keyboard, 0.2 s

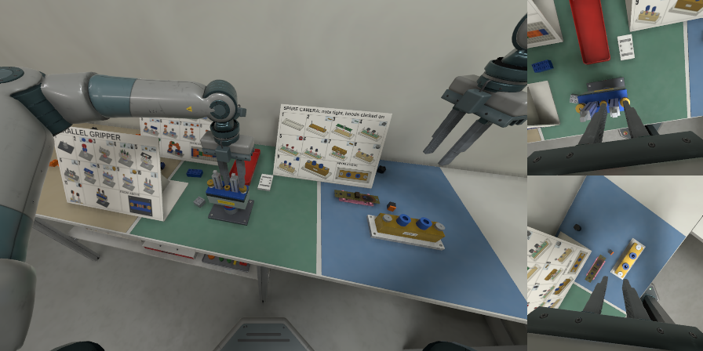R 439 302 363, 0 100 0, 23 0 -97, 34. L -92 437 393, 0 100 1, 97 0 -22, 38. Base. Head 0 46. Camera 608, 0 72 69, 100 0 0

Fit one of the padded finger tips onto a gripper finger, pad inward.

R> d8 f35 w8 q9 z4 L> a2 r31
